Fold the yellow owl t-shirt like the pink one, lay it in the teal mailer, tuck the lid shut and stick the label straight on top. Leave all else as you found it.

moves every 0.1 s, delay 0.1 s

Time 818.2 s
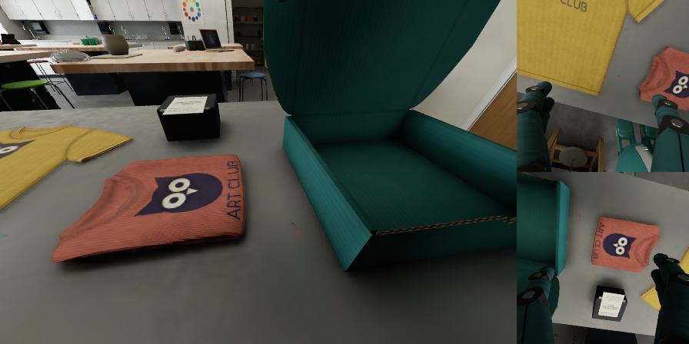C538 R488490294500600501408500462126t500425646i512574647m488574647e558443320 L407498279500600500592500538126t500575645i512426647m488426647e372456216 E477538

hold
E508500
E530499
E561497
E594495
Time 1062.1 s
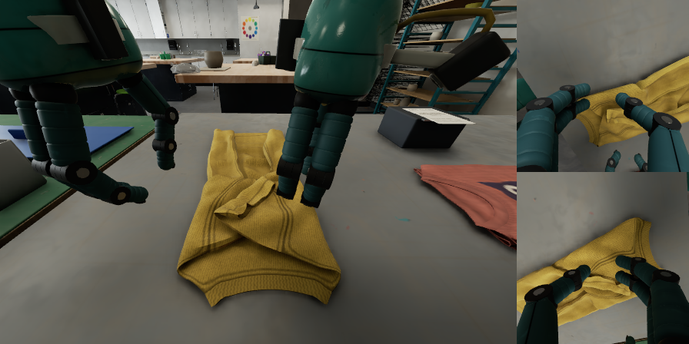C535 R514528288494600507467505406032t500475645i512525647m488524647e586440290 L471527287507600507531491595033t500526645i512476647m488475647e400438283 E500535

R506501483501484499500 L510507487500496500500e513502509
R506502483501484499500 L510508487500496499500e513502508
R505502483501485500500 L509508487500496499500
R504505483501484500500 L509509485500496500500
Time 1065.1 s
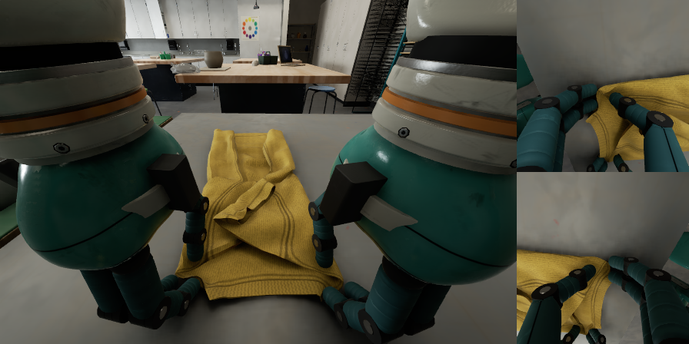C535 R519544270495600505525507403015t500483645i512515646m488514647e575440293 L482545272505600505518494598014t500517645i512485646m488486647e418452294 E500535

Rt500504500i500496500m500494499 Lt500496500i500504500m500505500
Rt500504500i500495500m500494499 Lt500495500i500504500m500505500
Rt500504500i500495500m500494500 Li500504500m500506499
Rt500505500i500495500 Lt500495500i500504500m500506499
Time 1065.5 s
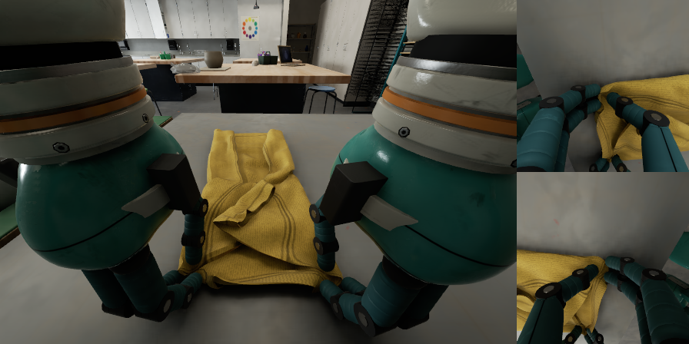C535 R519544270495600505525507403006t500486645i512511647m488508647e575440293 L482545272506600505518494598006t500513645i512489646m488491647e418452294 E500535

Rt500505500i500495500m500495500 Lt500501500i500505500m500506499
Rt500505500i500495500m500494499 Lt500501500i500505500m500506500
Rt500500499i500495500 Li500505500m500506500
Ri500494500 Li500505500
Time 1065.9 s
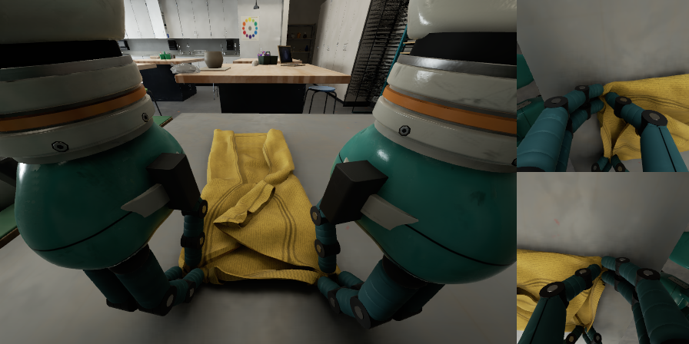C535 R519544270495600506525507403000t500489646i512506647m488505648e575440293 L482544272506600505518494598001t500513646i512493647m488495647e418452294 E500535

Rt500513495i500492496m500490495 Li500506500
Rt500523489i500486492m500483491 Lt500489496i500508496m500510495
Rt500530483i500481487m500477486 Lt500478490i500515491m500518490
Ri500484490 Lt500471484i500520487m500524486
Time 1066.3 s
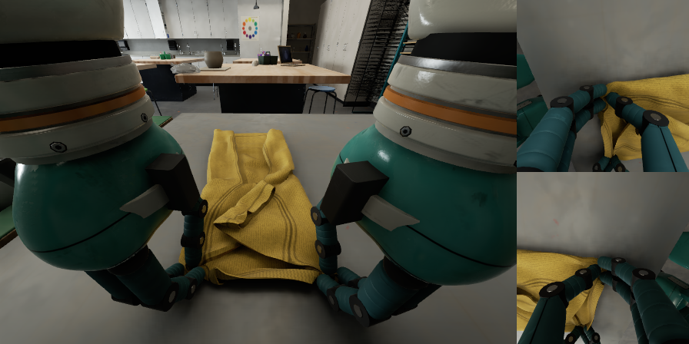C535 R519544270495600505525507403000t500491645i512500645m488503647e575440293 L482544272506600505518494598000t500513645i512498647m488498648e418452294 E500535

Rt500524485
Lm500522487
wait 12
R500497501 L499497500
R500493501 L499493501
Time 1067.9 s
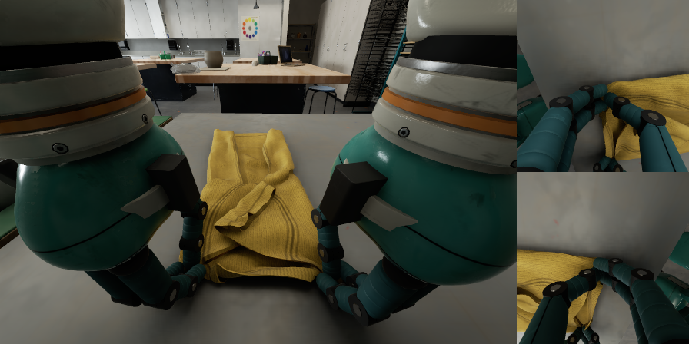C535 R519544270495600505525506403000t500495643i512496643m488502646e575440293 L482544272505600505518494598000t500509645i512498646m488500647e418452294 E500535

R500488501m500480488 L500488501
R500485501 L500484501
R500484502t500517489m500490494 L500483502
R500484503 L500483503
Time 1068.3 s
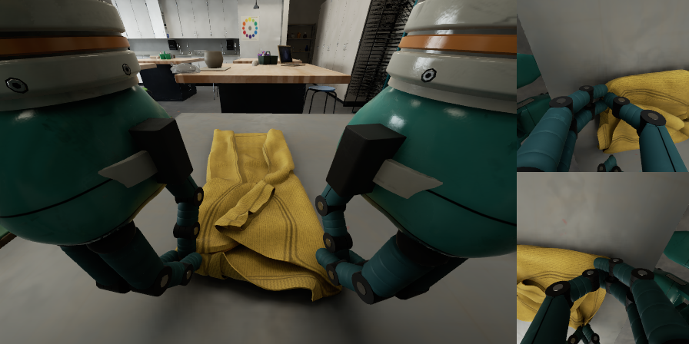C535 R519539271495600505525507403000t500500641i512497643m488491641e576436292 L482539272505600505518494598000t500509645i512498646m488500647e417448293 E500535

R500484504 L500484504
R499484504 L500485504e497485496
R500487504i500488493m500493495 L501487504e499486496
R500491503t500516490 L500491502
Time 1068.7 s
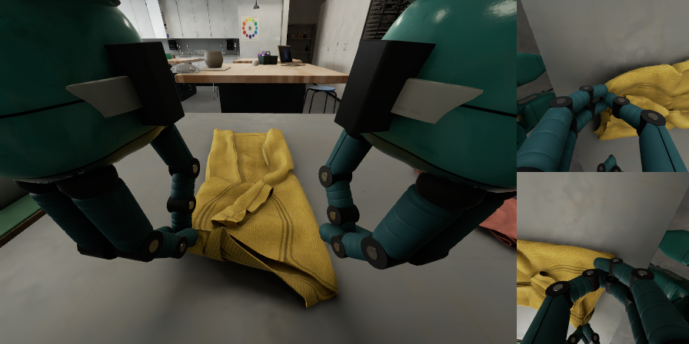C535 R519531273495600505525506403000t500500641i512497643m488492641e579428288 L482531274505600505518494598000t500509645i512498646m488500647e415441291 E500535

R500495502 L500495502
R500500500t500512493i500491495m500496497
Rt500506496i500496498m500501500
Rt500500499i500501500m500505502
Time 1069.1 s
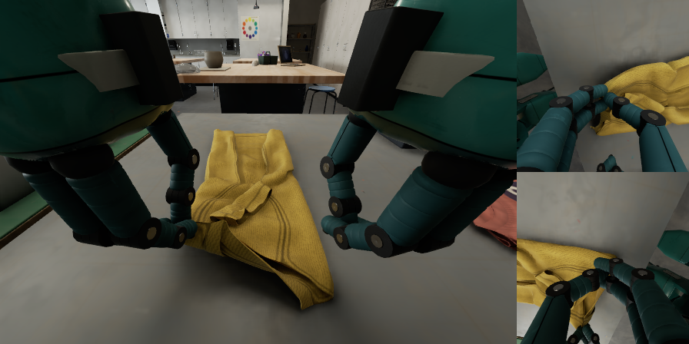C535 R519530273495600505525506403000t500499642i512498644m488494642e580427288 L482530275505600505518494598000t500509645i512498646m488500647e414440291 E500535

Rt500494502i500505503m500509504
Rt500494502i500505503m500510504
R499501499500501500500t500489503i500511504m500516505
R497503497499502500500t500479503i500520503m500527505
R496506495499503500500t500475503i500529503m500531505
R495507495499503500500t500473504i500523502
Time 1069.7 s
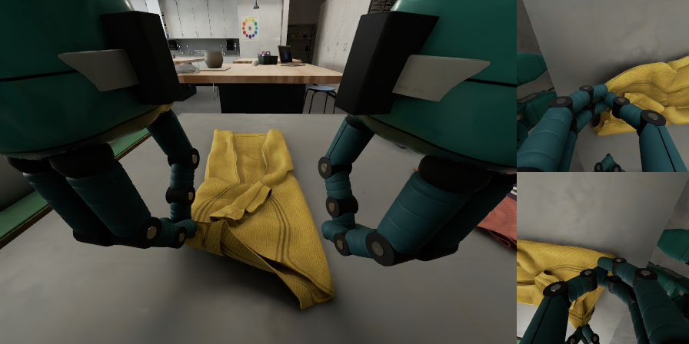C535 R519531272495600505524506403000t500497641i512505646m488496641e579428288 L482530275505600505518494598000t500509645i512498646m488500647e414440291 E500535

R495508494499502500500t500484501i500514500m500520502
R495509494499502500500t500493500m500509500
R495509495t500498500i500502499m500504500
R496509496
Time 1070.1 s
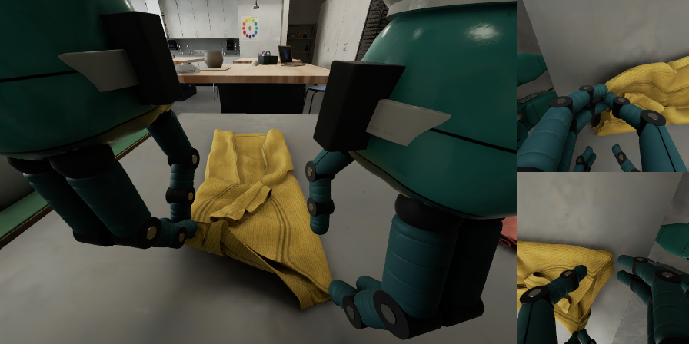C535 R517534270495600503520504402040t500470645i512528647m488527647e575431290 L482530275505600505518494598000t500509645i512498646m488500647e414440291 E500535

R497510496t500501501i500499500
R498511497i500499500
R499511499m500499500
R500511500t500501500
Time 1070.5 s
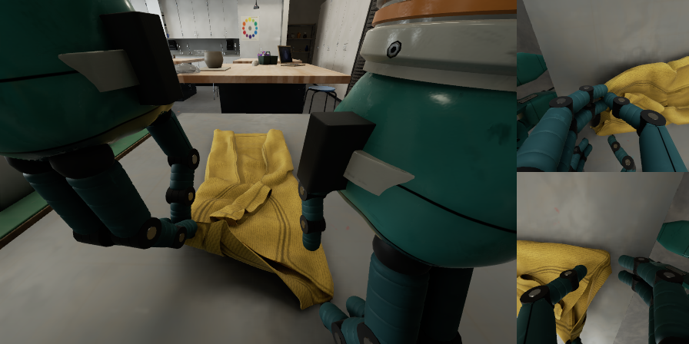C535 R515539268495600503520504402041t500470645i512528647m488528647e572435293 L482530275505600505518494598000t500509645i512498646m488500647e414440291 E500535

R500509500t500501500i500499500
R500506500
R500503500
hold
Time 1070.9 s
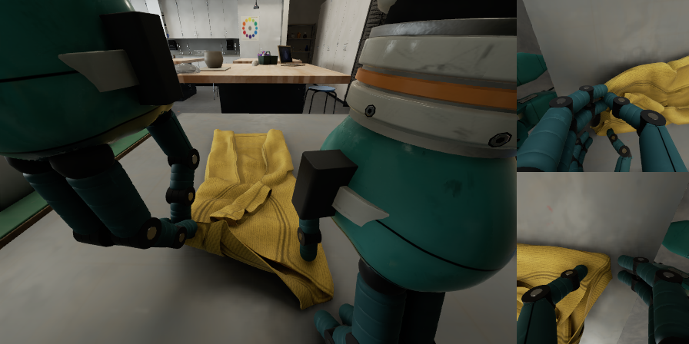C535 R515542268495600503520504402039t500471645i512527647m488528647e571439294 L482530275505600505518494598000t500509645i512498646m488500647e414440291 E500535

hold
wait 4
R499504500
R498508500
R499506500
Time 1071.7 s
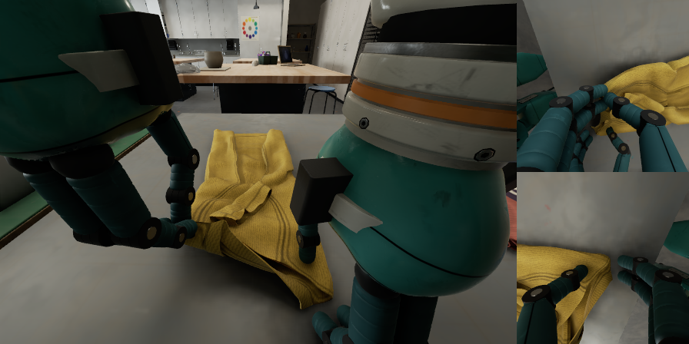C535 R515544268495600503520504402039t500472645i512527647m488527647e571440294 L482530275505600505518494598000t500509645i512498646m488500647e414440291 E500535

hold
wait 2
Rt500504500i500496500m500495500
Rt500505500i500495500m500494500
Rt500505500i500495500m500494500
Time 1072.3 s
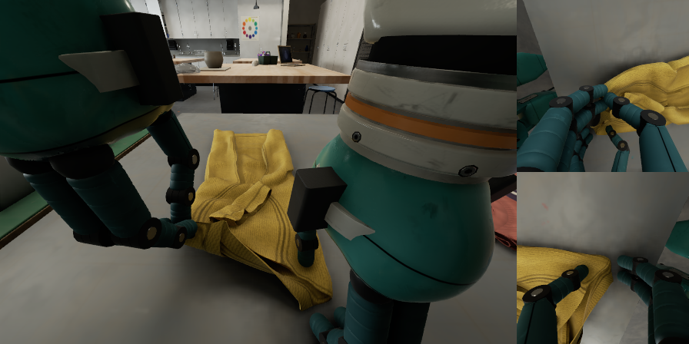C535 R515544268495600503520504402035t500473645i512526647m488525647e570441294 L482530275505600505518494598000t500509645i512498646m488500647e414440291 E500535

Rt500505500i500495500m500494500
Rt500505500i500495500m500494500
Rt500505500i500495500m500494500
Rt500505500i500495500m500494500
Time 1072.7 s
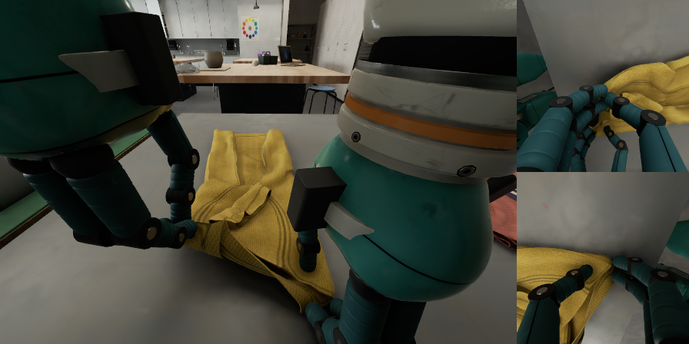C535 R514545268495600504520505402022t500479645i512519647m488518647e570441294 L482530275505600505518494598000t500509645i512498646m488500647e414440291 E500535

Rt500505500i500495500m500494500
Rt500505500i500495500m500494500
Rt500505500i500495500m500494500
Rt500505500i500495500m500493499
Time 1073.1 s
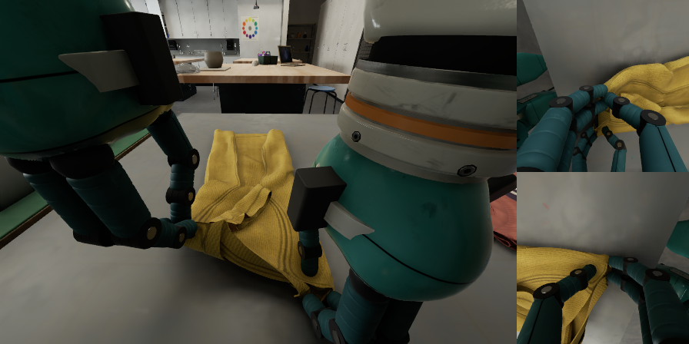C535 R514544268495600504520505402013t500483646i512515647m488512647e570441294 L482530275505600505518494598000t500509645i512498646m488500647e414440291 E500535

Rt500506500i500495500m500493499
Rt500506500i500494500m500493500
R500502499t500501499i500494499
Ri500494499m500493499
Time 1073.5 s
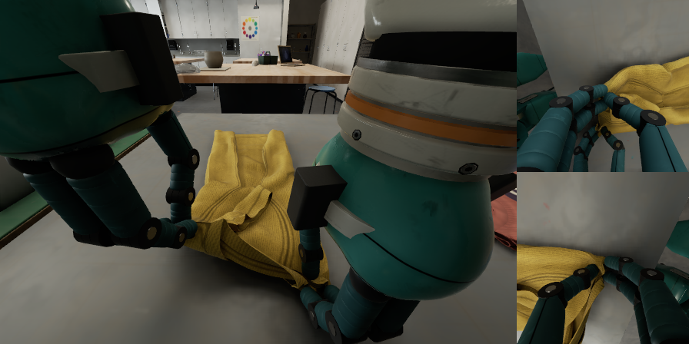C535 R514544269495600504520505402005t500486647i512510647m488507648e570441294 L482530275505600505518494598000t500509645i512498646m488500647e414440291 E500535

Ri500494500
Ri500494500
Ri500494500m500496499
Rt500507497i500495497m500494497
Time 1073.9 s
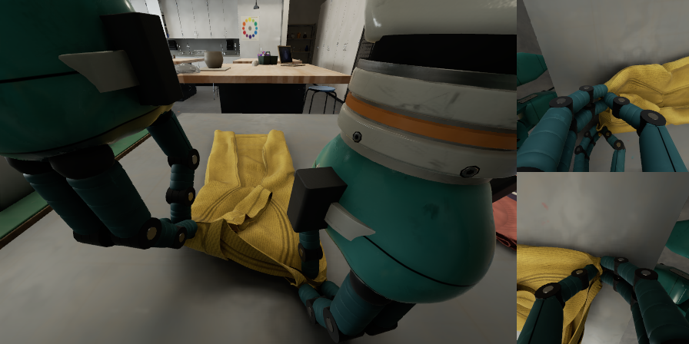C535 R514544268495600504520505402003t500484646i512505648m488504647e570441294 L482530275505600505518494598000t500509645i512498646m488500647e414440291 E500535

Rt500518493i500488493m500486493
Rt500527486i500481488m500479488
Rt500527485i500480488m500478487
hold
hold
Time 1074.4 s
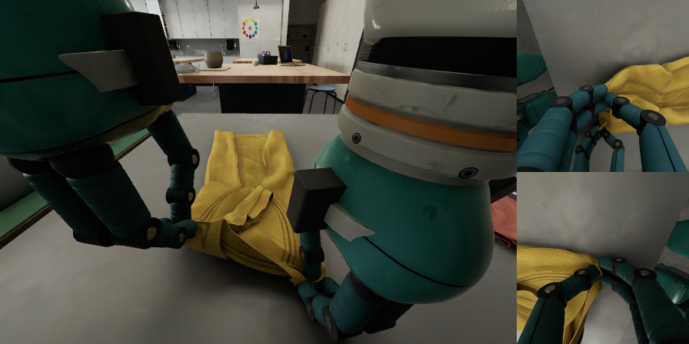C535 R514545268495600504520505402000t500489644i512502646m488501646e570441294 L482530275505600505518494598000t500509645i512498646m488500647e414440291 E500535

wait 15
R500497501
R501493501e501490498
R501488502
R501484503
R501482504
